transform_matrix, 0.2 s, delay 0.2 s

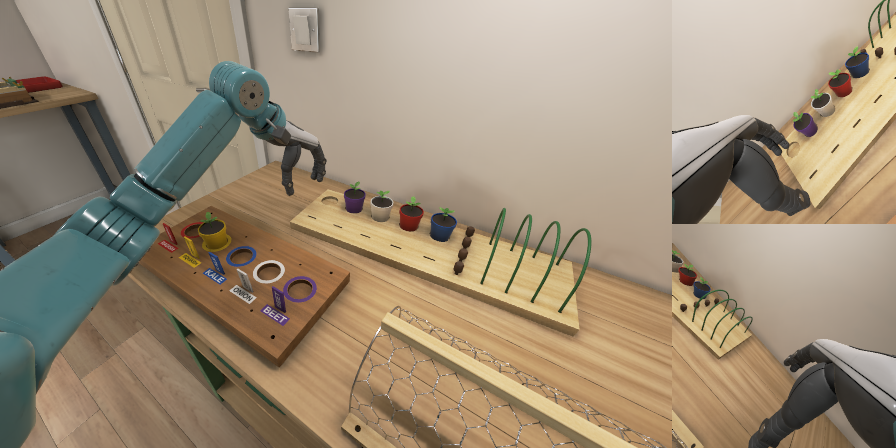R 502 -308 239, 0 0 -100, 100 0 0, 96, tips 15 -12 123, 21 106 124, 4 106 125. L 647 345 124, -1 0 -100, -98 19 1, 65, tips 15 -7 124, 24 -87 125, 6 -87 126. Base. Head 27 37. Camera 205 40 419, 70 37 -61, 46 -89 0
right matrix: -0.001 1.000 0.001 0.502 1.000 0.001 -0.003 -0.308 -0.003 0.001 -1.000 0.239; gripper: 0.096; thumb: 0.015 -0.012 0.123; index: 0.021 0.106 0.124; middle: 0.004 0.106 0.125
left matrix: -0.194 -0.981 -0.008 0.647 -0.981 0.194 -0.004 0.345 0.006 0.007 -1.000 0.124; gripper: 0.065; thumb: 0.015 -0.007 0.124; index: 0.024 -0.087 0.125; middle: 0.006 -0.087 0.126
base: 0.000 0.000 0.000
head: 0.479 0.653

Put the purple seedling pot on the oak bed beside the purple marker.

right matrix: -0.001 1.000 0.000 0.502 1.000 0.001 -0.002 -0.308 -0.002 0.000 -1.000 0.239
left matrix: -0.468 -0.884 -0.005 0.713 -0.884 0.468 -0.005 0.296 0.007 0.003 -1.000 0.122; index: 0.024 -0.086 0.125
head: 0.477 0.655
